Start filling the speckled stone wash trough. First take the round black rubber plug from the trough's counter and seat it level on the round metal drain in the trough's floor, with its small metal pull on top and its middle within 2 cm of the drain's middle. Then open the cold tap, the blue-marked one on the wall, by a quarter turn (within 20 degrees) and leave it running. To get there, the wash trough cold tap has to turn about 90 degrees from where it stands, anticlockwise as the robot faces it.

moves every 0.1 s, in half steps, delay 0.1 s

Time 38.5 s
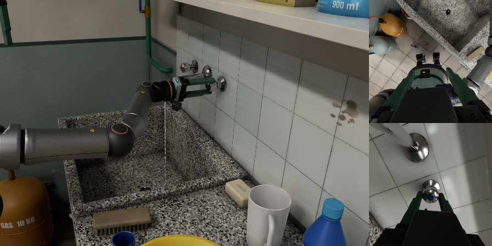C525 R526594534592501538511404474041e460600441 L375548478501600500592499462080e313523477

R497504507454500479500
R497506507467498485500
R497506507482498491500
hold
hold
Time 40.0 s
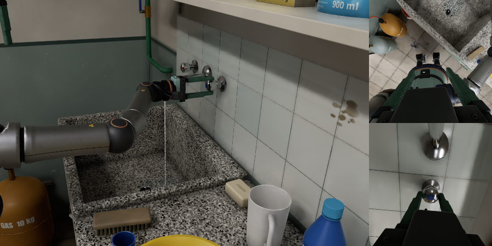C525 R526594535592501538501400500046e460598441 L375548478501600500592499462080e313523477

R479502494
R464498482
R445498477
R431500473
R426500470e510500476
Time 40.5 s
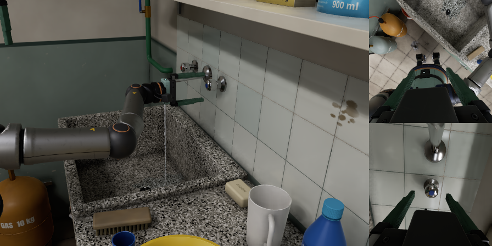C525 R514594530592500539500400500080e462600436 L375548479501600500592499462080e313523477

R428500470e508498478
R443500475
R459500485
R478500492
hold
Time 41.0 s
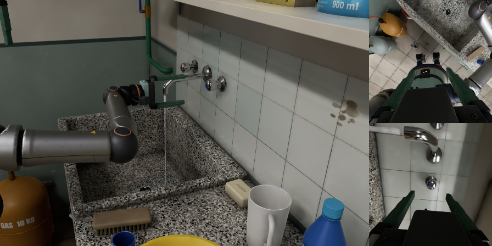C525 R500594524592500539500400500080e464600433 L375548479501600500592499462080e313523477

hold
hold
hold
hold
hold
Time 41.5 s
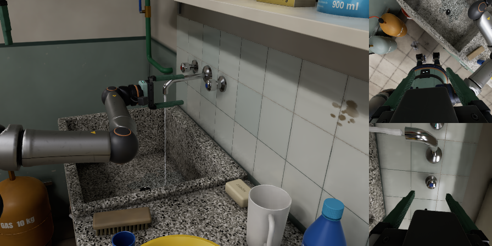C525 R500594524592500538500400500080e464600433 L375548479501600500592499462080e313523477

hold
hold
hold
hold
hold
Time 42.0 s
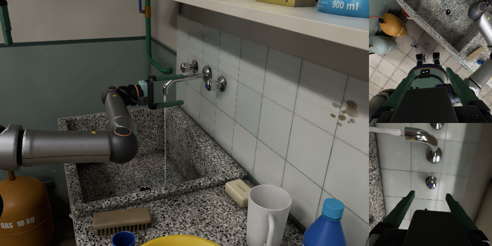C525 R500594524592500538500400500080e464600433 L375548479501600500592499462080e313523477

hold
hold
hold
hold
hold
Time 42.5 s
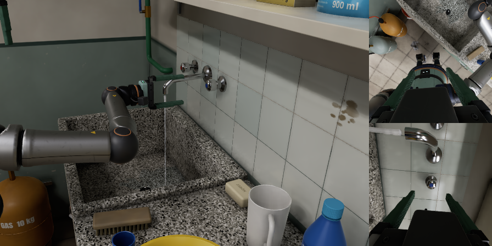C525 R500594524592500538500400500080e464600433 L375548479501600500592499462080e313523477

hold
hold
hold
hold
hold
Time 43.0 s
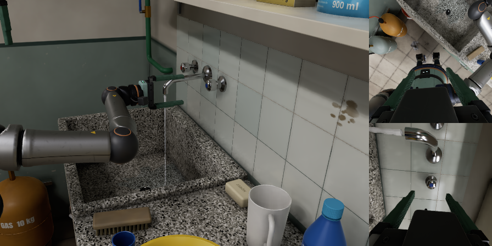C525 R500594524592500538500400500080e464600433 L375548479501600500592499462080e313523477

hold
hold
hold
hold
hold
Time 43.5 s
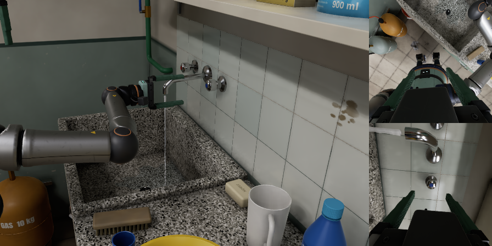C525 R500594524592500538500400500080e464600433 L375548479501600500592499462080e313523477

done
